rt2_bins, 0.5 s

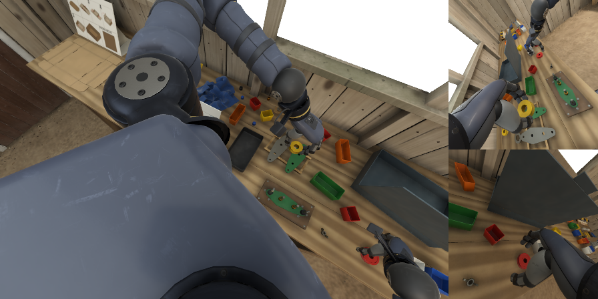R 472 -229 961, -1 0 -100, 99 -13 -1, 66, tips 15 6 124, 24 87 125, 6 87 125, -10 41 66, -21 39 60. L 386 142 1107, 0 0 -100, -58 82 0, 33, tips 15 -22 125, 23 -69 125, 6 -70 125, -10 -42 56, -22 -42 51. Base. Head 62 66. Camera 78 53 1588, 19 36 -91, 88 -47 0

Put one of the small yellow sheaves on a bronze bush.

0 151 80 91 128 126 86 78 128 128 128 128 128 128 128 128 128 128 128 128 128 128 128 140 85 153 128 129 198 207 127 128 128 128 128 128 128 128 128 128 127 128 128 128 128 128 128 128 128 128
